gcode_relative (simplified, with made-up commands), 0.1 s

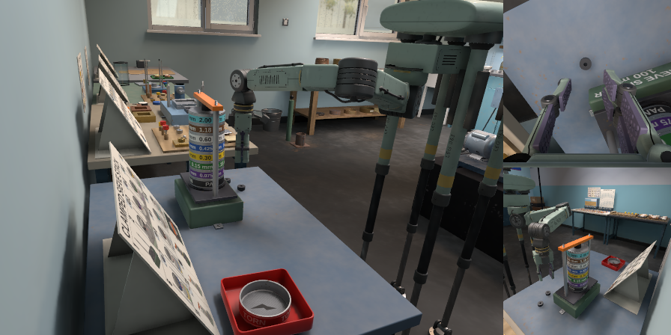R 712 -158 134, 0 0 -100, 35 94 0, 44. Base. Camera 1114 874 525, -36 -86 -37, -93 37 5

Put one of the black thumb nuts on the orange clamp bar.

G91 G1 X-1.0 Y-0.8 Z-19.0 A-0.1 B-0.2 C3.2 S43.7
